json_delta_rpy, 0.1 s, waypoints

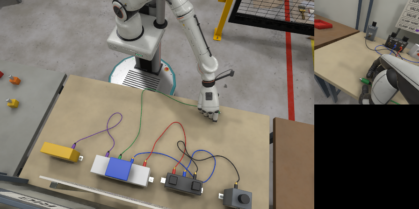R 364 641 820, -6 32 -94, 98 19 0, 14, tips 25 42 155, 25 92 156, 9 62 105, -14 58 94, -30 56 85. Base. Camera 892 495 1875, -40 -15 -90, -35 94 -1

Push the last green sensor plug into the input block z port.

{"arm": {"position": {"x": -0.4, "y": 0.6, "z": -5.6}, "rotation": {"roll": 0.1, "pitch": -0.1, "yaw": 0.0}, "grip": 0.11, "thumb": {"thumb_x": 0.0, "thumb_y": 0.1, "thumb_z": 0.0}, "index": {"index_x": 0.1, "index_y": 0.5, "index_z": -0.3}, "middle": {"middle_x": 0.0, "middle_y": 0.1, "middle_z": 0.2}, "ring": {"ring_x": -0.1, "ring_y": 0.4, "ring_z": -0.8}, "little": {"little_x": -0.3, "little_y": 0.1, "little_z": -0.2}}, "base": {"forward": 0.0, "left": -0.6, "turn_left": 0.0}}
